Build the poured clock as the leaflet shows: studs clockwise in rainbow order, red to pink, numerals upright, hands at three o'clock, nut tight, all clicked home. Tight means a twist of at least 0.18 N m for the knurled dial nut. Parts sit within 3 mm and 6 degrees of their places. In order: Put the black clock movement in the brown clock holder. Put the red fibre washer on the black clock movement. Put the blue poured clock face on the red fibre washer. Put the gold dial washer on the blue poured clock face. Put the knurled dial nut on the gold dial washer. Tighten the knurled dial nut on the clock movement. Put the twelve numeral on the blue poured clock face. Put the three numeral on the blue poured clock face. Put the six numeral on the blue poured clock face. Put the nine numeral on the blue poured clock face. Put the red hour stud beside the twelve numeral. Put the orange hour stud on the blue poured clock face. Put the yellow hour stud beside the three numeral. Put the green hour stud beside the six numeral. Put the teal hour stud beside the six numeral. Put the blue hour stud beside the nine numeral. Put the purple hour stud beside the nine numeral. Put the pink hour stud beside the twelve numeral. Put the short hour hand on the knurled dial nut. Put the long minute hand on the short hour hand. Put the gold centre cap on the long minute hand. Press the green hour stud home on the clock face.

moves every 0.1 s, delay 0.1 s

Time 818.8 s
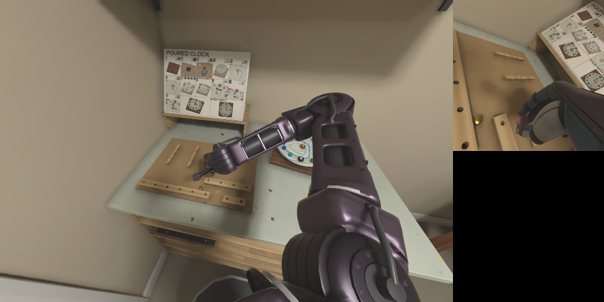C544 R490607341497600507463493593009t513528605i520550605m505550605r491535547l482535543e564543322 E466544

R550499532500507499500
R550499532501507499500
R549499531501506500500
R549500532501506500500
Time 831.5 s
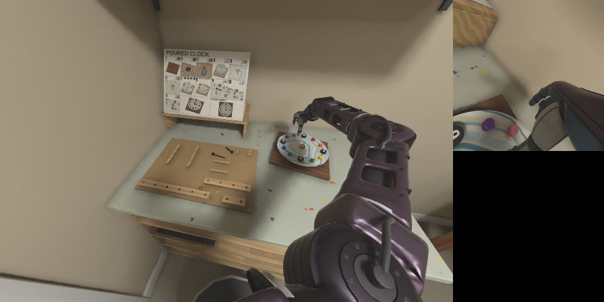C544 R580603401501600506506494600039t513504599i513573598m505536563r492534555l482533550e583550309 E466544

R451499483496506500500t500500498i500503501
R446499481496506501500t500501496i500499497
R445500481495506501500t500506498i501492497m500500499r500500499l500500499
R445500481495506501500t500500498i500501499r500499500l501500500
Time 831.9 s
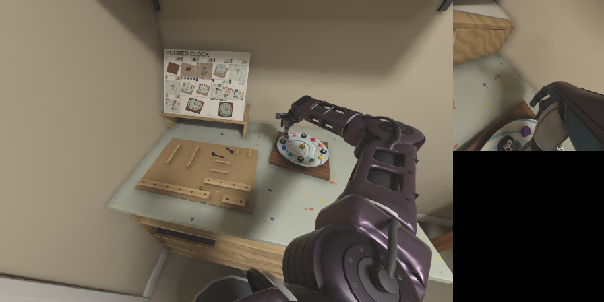C544 R562603395501600501514499599036t513506596i513572597m505537563r492534555l482533550e584550309 E466544

R445501481495507501500t500503500i500498500e486494512
R445502481495507501500t500497499i500503498r500500501l500500501e482493514
R444503481494506502500t500503500i500496499l500501500e479493517
R445503481494506502500t500510499i501490499m500500498r500500498l500500498e476494518
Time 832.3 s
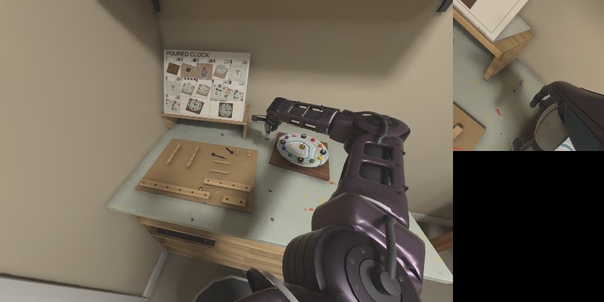C544 R540604387499600494523506597035t513507596i513572596m505537562r492534555l482533550e577547314 E466544

R446504481494506502500t500499500i500501500m500500501r500501500l501500500
R446505481495506501500t500503500i500497499m500500499r500500499l500500499
R446507481495506501500t500505499i500495498m501500498r500500498l500500498
R448511481495506501500i501492498l500500498
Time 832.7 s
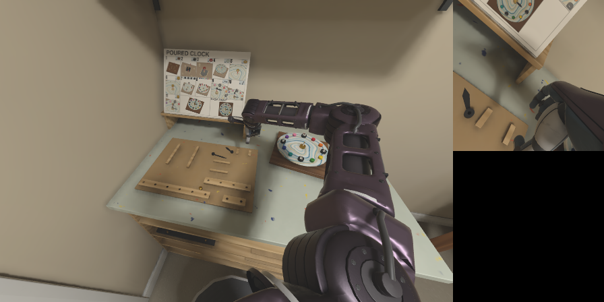C544 R516607379496599486531514594024t513514595i513564595m505537560r492534553l482533548e566546322 E466544

R454514484496506502500t500494498i500506499m500500502r500500501l500500501e467498515
R465517487497505502500t500491499i499510500r500500502e472495511
R479515492498503501500
R491509496r500500501
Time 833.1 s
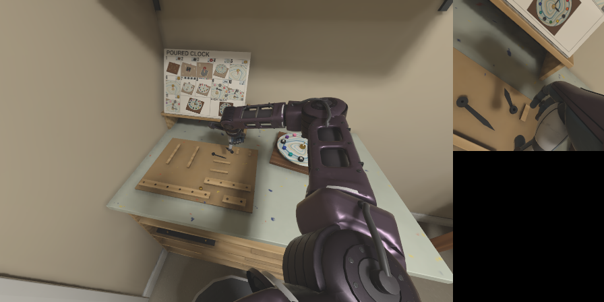C544 R504613375494598482537519591035t513507594i513572595m505536562r492534555l482533550e555544327 E466544

hold
R500499499500500501500
hold
hold
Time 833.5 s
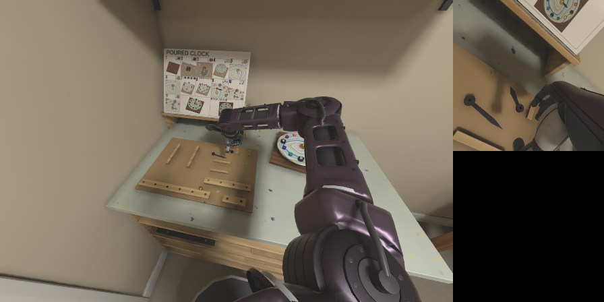C544 R504613375493598482537519591035t513506594i512572595m505537563r492534555l482533550e554545327 E466544

hold
hold
R501500500
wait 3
R498507499
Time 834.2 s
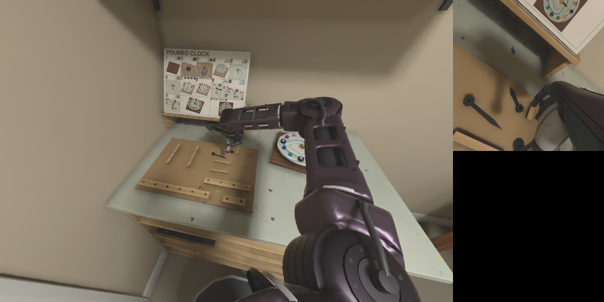C544 R504613375493598482537519591035t513506594i512572595m505537563r492534555l482533550e554545327 E466544

R496515499
R495518499
R496515499
R497511499
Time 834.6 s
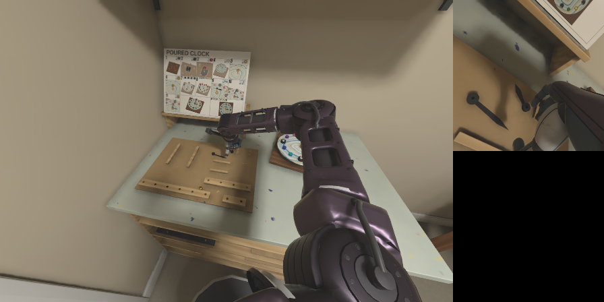C544 R502620375493598482537519591035t513506594i512572595m505537563r492534555l482533550e552548328 E466544

R499507499
R500505499
R500504499
R500502502
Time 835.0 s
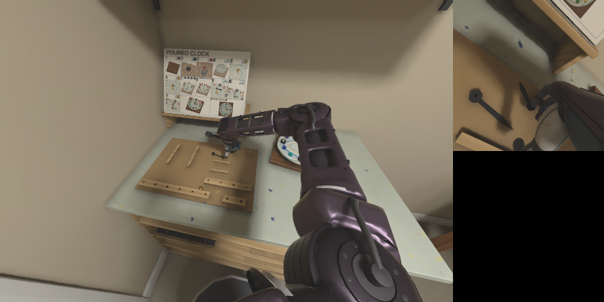C544 R502622375493598482537519591035t513506594i512572595m505537563r492534555l482533550e551549328 E466544

R501501505
R502500507
R502500508i500502501
R502500508i500503501
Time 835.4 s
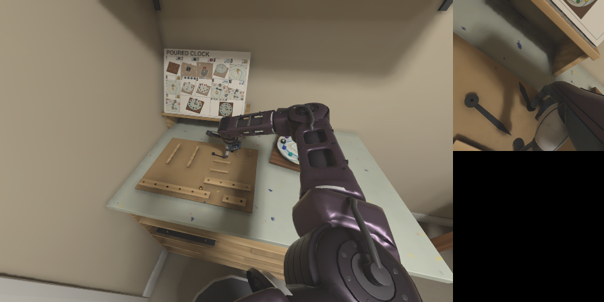C544 R503622378493598482537519591035t513506594i513571595m505537563r492534555l482533550e550549328 E466544

R501500508
R501501508i500504501
R501501507
R501501504
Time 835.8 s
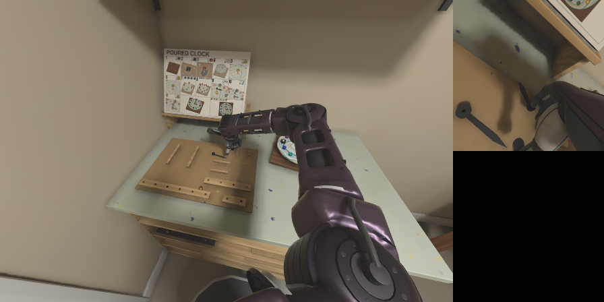C544 R504622381493598482537519591035t513506594i513571595m505537563r492534555l482533550e549550329 E466544

Ri500504500
R500501500i500505500
hold
hold
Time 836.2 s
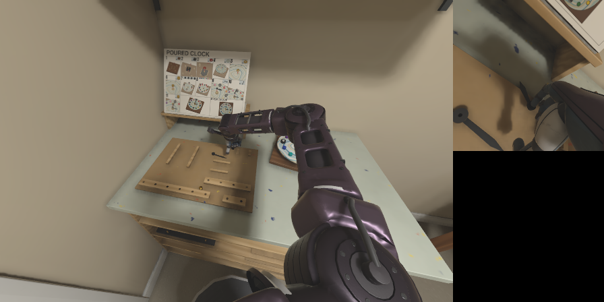C544 R504622382493598483537519591036t513506594i513574594m505537563r492534555l482533550e549550329 E466544

R500498499
R500494499
R500483499i500501501
R500471499i500498500e504486499
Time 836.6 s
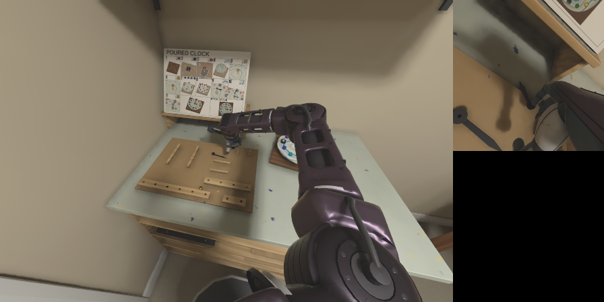C544 R504620382493598482537519591037t513506594i513576595m505537563r492534555l482533550e550549328 E466544

R499460499i500497500e505481498
R499456498e506480497
R499460498e504480497
R500470499i500499500e501483498
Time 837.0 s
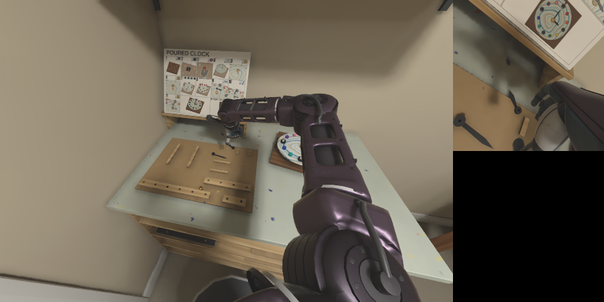C544 R504604382492598483537519591036t513506594i513573595m505537563r492534555l482533550e552542327 E466544

R500483499e499489499
hold
hold
hold
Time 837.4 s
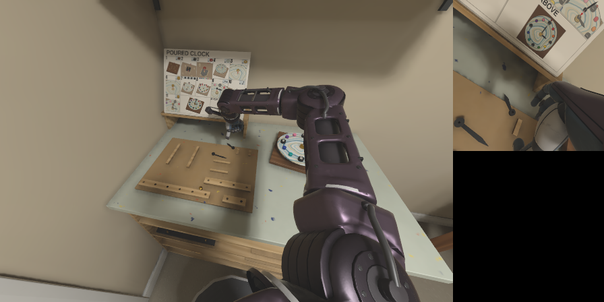C544 R504600382493598482537519591036t513506594i513573595m505537563r492534555l482533550e552538327 E466544

B500500501
R502499499500501500500 B499498504
R504499499500502500500 B497496507
R507499499500503500500 B496493511
R509499498500503500500 B495492515
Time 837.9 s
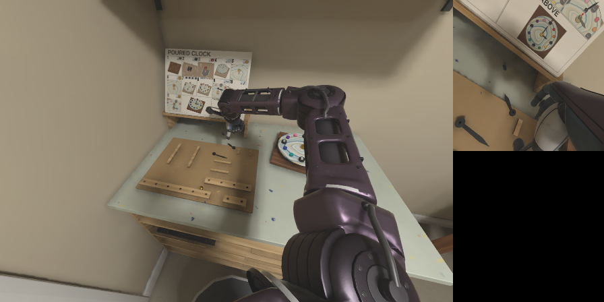C544 R505600382492598482538519590036t513506594i513573595m505537563r492534555l482533550e553538327 E466544

R510499498500504499500 B494490519
R510500498500504499500 B494489521
R511499497500504500500 B493488522
R512500498500504500500 B493488522
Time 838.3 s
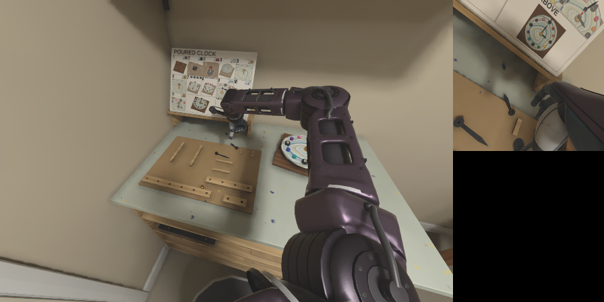C544 R509600382492598482543519588036t513506594i513573595m505537563r492534555l482533550e555539326 E466544

R512499497500505500500 B493488523
R511499497500505500500 B493488522
R510499498500504500500 B494489520
R509499498500503500500 B494490518
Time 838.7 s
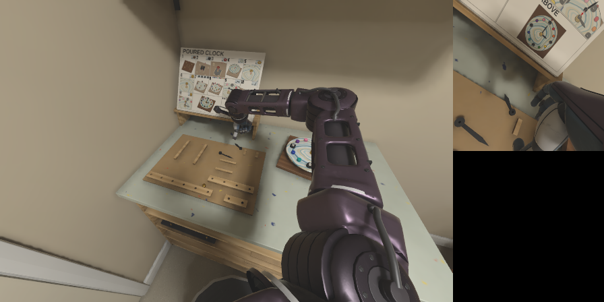C544 R513600381491598483548520585036t513506594i513573595m505537563r492534555l482533550e558539325 E466544

R507499497500503500500 B495492515
R505500497 B496494511
R503499498501502500500 B498496507
R501499499
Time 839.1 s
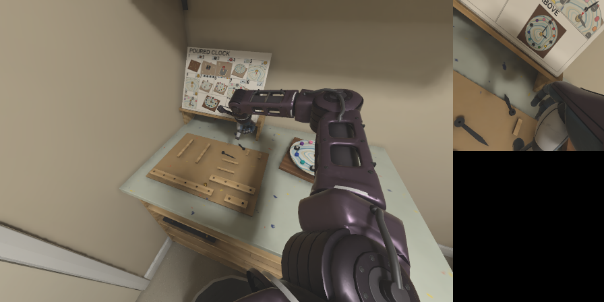C544 R516600380490598483551520584036t513506594i513573595m505537563r492534555l482533550e560539324 E466544

hold
hold
R502505497
R504513496
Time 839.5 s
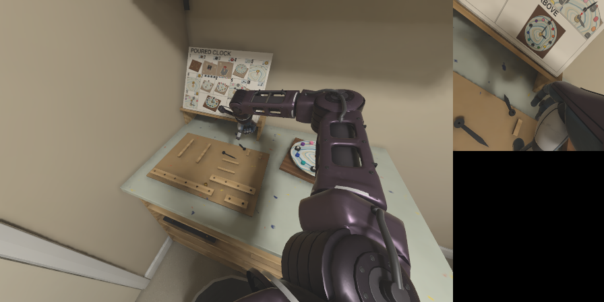C544 R517600380490598484552519583036t513506594i513573595m505537563r492534555l482533550e560540324 E466544

R504522496
R501528497
R500526498
R500520499
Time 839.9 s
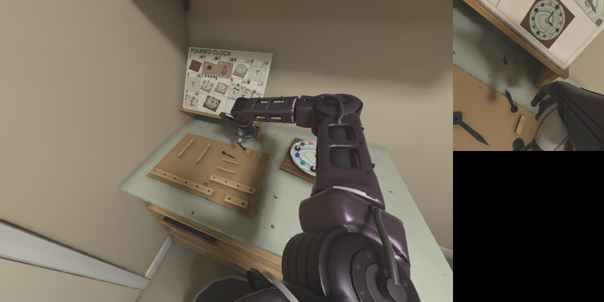C544 R518609379490598484552519583036t513506594i513573595m505537563r492534555l482533550e560544324 E466544

R500511499
hold
hold
hold
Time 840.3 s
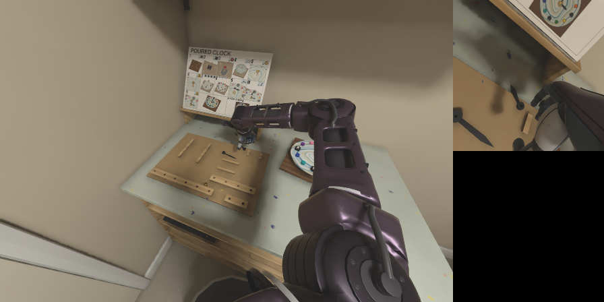C544 R518614379490598484552519583036t513506594i513573595m505537563r492534555l482533550e560545324 E466544

R498507501
R497515503
R497518503
R497515502
R498511501
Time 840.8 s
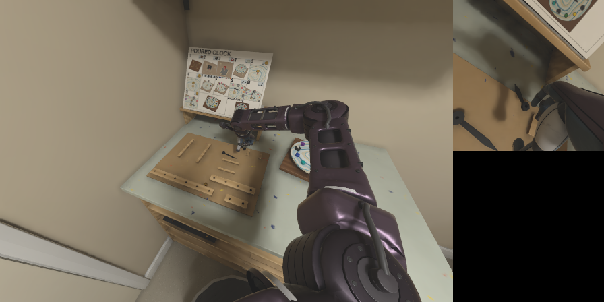C544 R517619381490598484552519583036t513506594i513573595m505537563r492534555l482533550e557547326 E466544

R499507500
R500504499
R501503499
R504502499e501497499
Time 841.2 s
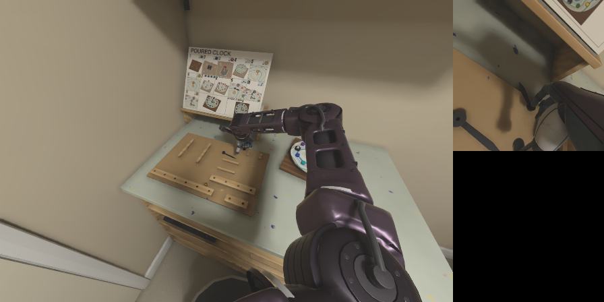C544 R517622381490598484552519583036t513506594i513573595m505537563r492534555l482533550e556549326 E466544

R506501499e503498499
R505500499
R503500499
Ri499502500
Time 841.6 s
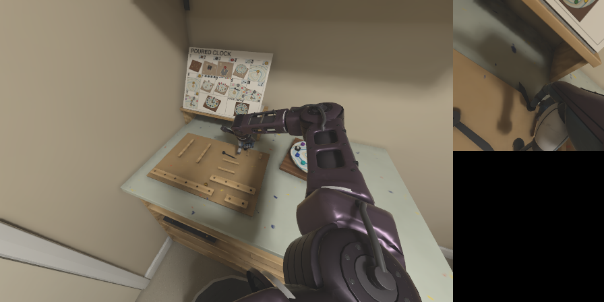C544 R519622381490598484552519583035t513506594i513571595m505537563r492534555l482533550e557548326 E466544

hold
hold
Ri500502501
Ri500502501
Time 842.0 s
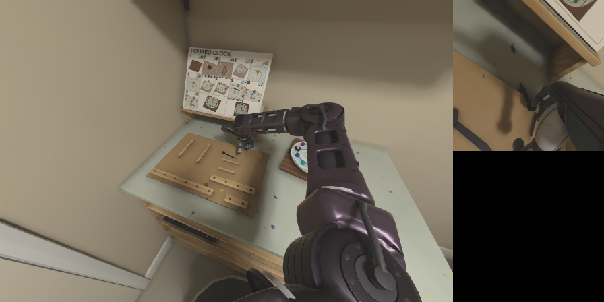C544 R519622381490598484552519583036t513506594i512572595m505537563r492534555l482533550e557548326 E466544

hold
R500499500
R500497500
R499493500
R499490499
R499489499501495500500t501510497i502488497
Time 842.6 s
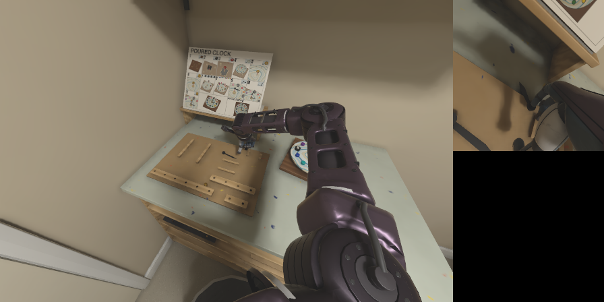C544 R519621381490598484552519583036t513506594i512574595m505537563r492534555l482533550e558547325 E466544

R500491499501485499500t501511496i501487496
R500494500502476499500t501510497
R500496502502471499500i500493499
R501497503503469499500i501496500
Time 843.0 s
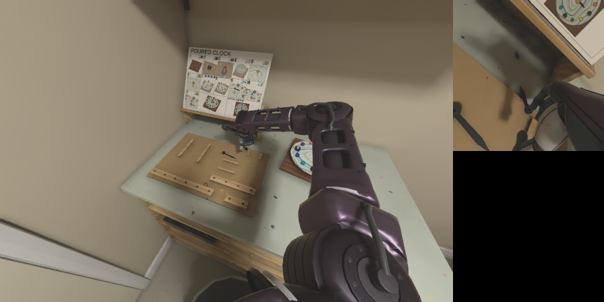C544 R519618382495599484532517593020t514517591i514562592m505537563r492534555l482533550e562547323 E466544

R501497503503469500500e514500493
R502498502503468500500t500501500
R502498503503469501500t500503500
R502499503503469501500t500502499i500496498m500500499
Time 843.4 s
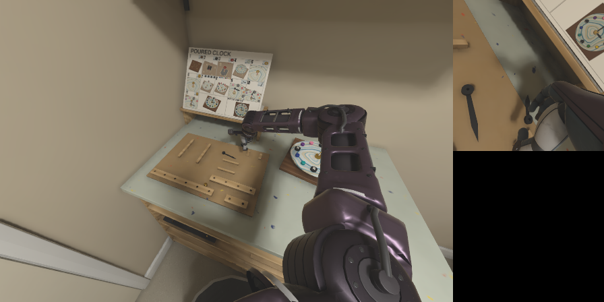C544 R520618383502599487490513599017t514518591i514558592m505537563r492534555l482533550e568548321 E466544

R502499503503468501500t500502500i499500500m501500500
R502499503503468501500t500503499i500496499m500500499
R502499503503468502500t500501500i500501501m500500501
R502500503502468502500i500501500
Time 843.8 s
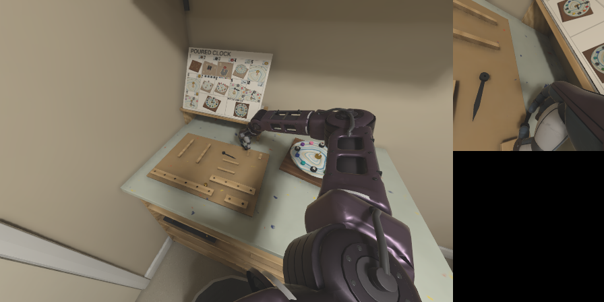C544 R521617385505600492449509585012t514521590i514556591m505537562r492534555l482533550e570549319 E466544

R502500503502468502500
R502500503502468502500
R502500503502468503500
R502501502502468503500
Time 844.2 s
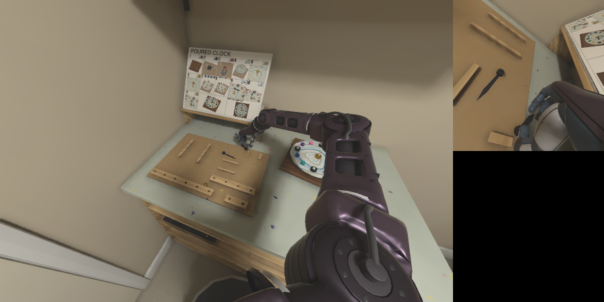C544 R522618387504600497417505556013t514521590i514558591m505536563r492534555l482533550e568554321 E466544

R502502502501469503500
R501502501501472502500
R500502501501478502500
R500501500501486501500
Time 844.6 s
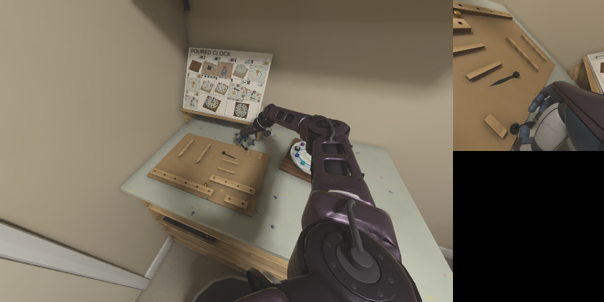C544 R522619388500600500401500516013t514521590i514558591m505536563r492534555l482533550e559559324 E466544

R500500499500493500500
hold
hold
hold
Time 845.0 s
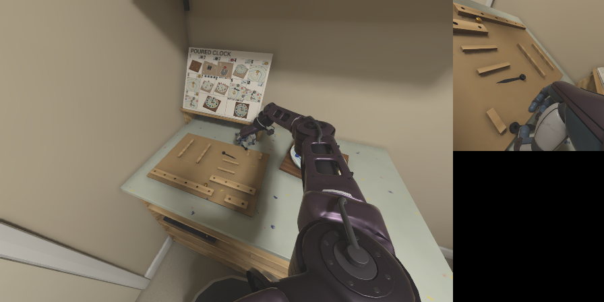C544 R523619388500600500401500510013t514521590i514558591m505536563r492534555l482533550e556560325 E466544

R501505498
R503512498
R503516499
R501516499
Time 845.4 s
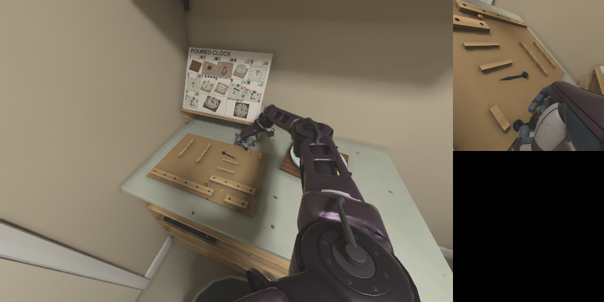C544 R523623388500600500401500510013t514521590i514558591m505536563r492534555l482533550e555562325 E466544

R499513498
R499509498
hold
hold
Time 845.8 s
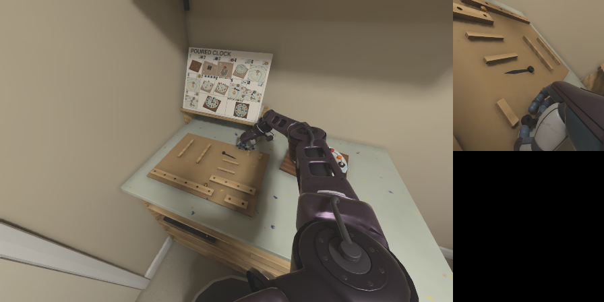C544 R523627388500600500401500510013t514521590i514558591m505536563r492534555l482533550e553565326 E466544

hold
Rt500505500i500496500
hold
Rt501504500
Rt501502500i501496500
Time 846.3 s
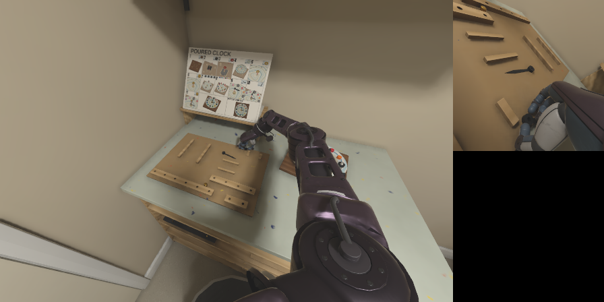C544 R523627388500600500401500510007t514525590i515554591m505536563r492534555l482533550e554565326 E466544

Ri500496501
Rt500497500i501496501
Rt500497500i500500501
R500500499t500506497i501495497m500500498r500500499
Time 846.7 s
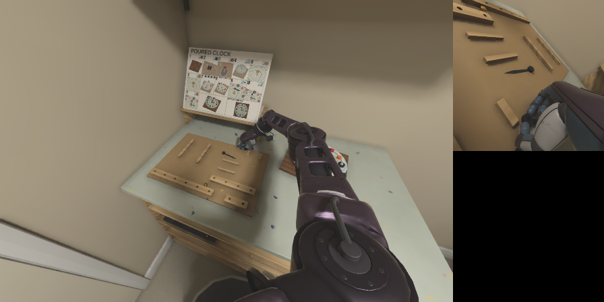C544 R523627388500600500401500510007t515524590i515551592m505536563r492534555l482533550e554564326 E466544

Rt501515493i502488492m500500497r500500498l500500498
Rt502520490i503483489l501500498
Rm500500497r500500497
Rm500500497l501501498
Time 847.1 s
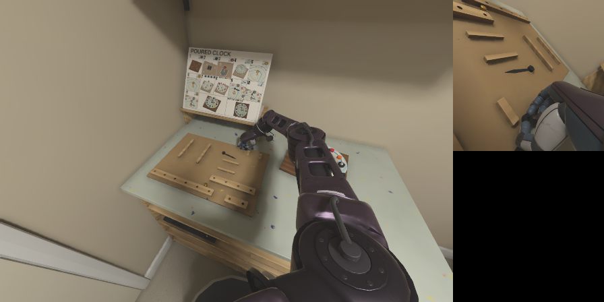C544 R523627388500600500401500510004t515527590i516550591m505537560r492534553l482533548e553565326 E466544

Rr500500498
Ri503483489m500500497r500500498l500500498
Rr500500498l500500498
R500498499
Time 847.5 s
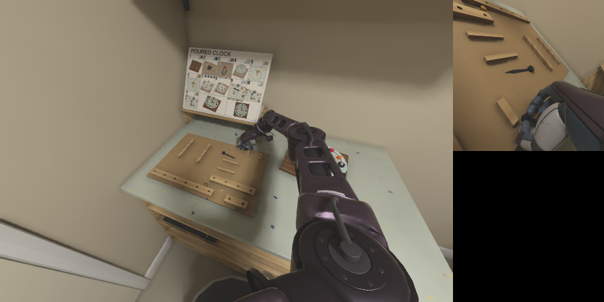C544 R523627388500600500401500510004t515527590i515550591m505537556r492534551l482534546e553565326 E466544

R500492499m500500498r500500498l500500498e503494500
R500485499500502500500e509488499
R502476498500511500500e526481493
R505472497501521500500m500501498r500501499l500501499e538475488
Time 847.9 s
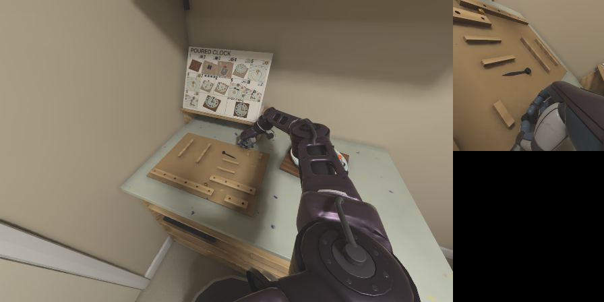C544 R524621388501600500401501516004t515527590i515550591m505537554r492533549l482534544e558560325 E466544

R512469494501528500500e546475480
R517471492500531501500
R524474491500533501500
R528479490500533501500r499501499l500501499
